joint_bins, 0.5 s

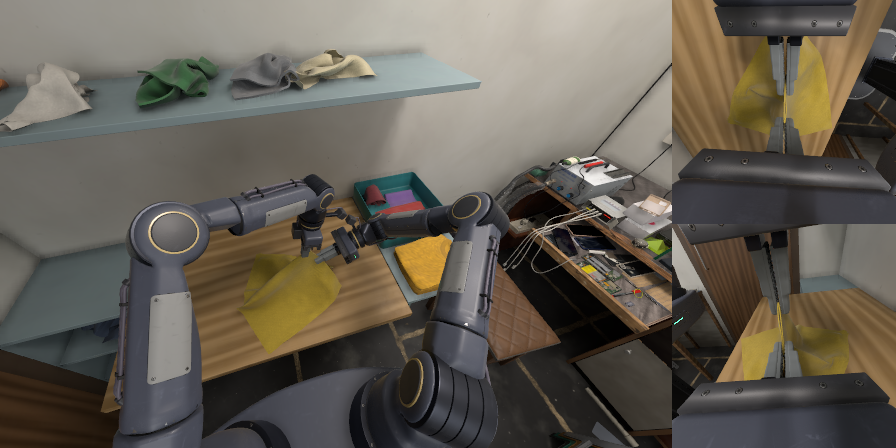R joints 33 63 26 84 28 63 53, 498 -94 924, -10 95 -29, 100 9 -3, 3. L joints -21 63 28 69 -49 83 -29, 496 -55 977, -1 22 -98, -100 -1 0, 3. Torso joints 558. Base. Camera 51 -24 1571, 65 -19 -73, -28 -96 0

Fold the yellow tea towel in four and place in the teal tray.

124 88 116 147 119 111 142 14 145 108 145 139 143 110 120 5 128 128 128 128
